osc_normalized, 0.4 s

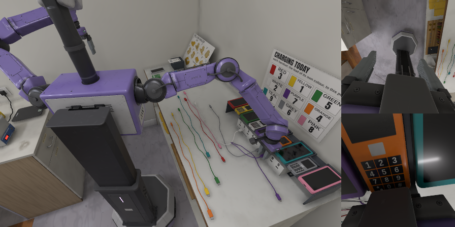R -17 -754 51, 0 -1 -100, -95 -32 0, 24. L 388 173 488, 0 0 -100, 0 -100 0, 94. Base. Camera -519 -354 828, 73 7 -67, 2 -100 -9

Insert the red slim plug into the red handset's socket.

[-0.029, 0.083, 0.170, 0.000, 0.000, 0.000, 0.49, 0.000, 0.000, 0.000, 0.000, 0.000, 0.000, -1.00, 0.000, 0.000, 0.000]
